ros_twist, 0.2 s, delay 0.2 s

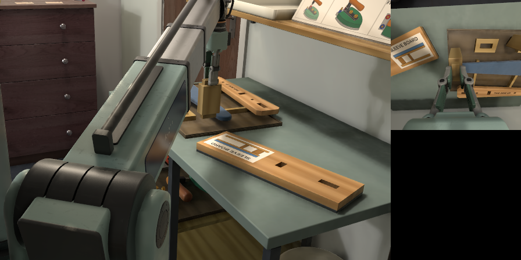R 551 594 159, 1 1 -100, 0 100 1, 15. Base. Camera -71 -475 506, 44 81 -38, 89 -46 5

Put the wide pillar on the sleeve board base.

twist: {linear: {x: 0.035, y: -0.229, z: 0.001}, angular: {x: -0.03, y: 0.00, z: -0.70}}
gripper: {position: 0.007}
cmd_vel: {linear: {x: 0.000, y: 0.000}, angular: {z: 0.00}}
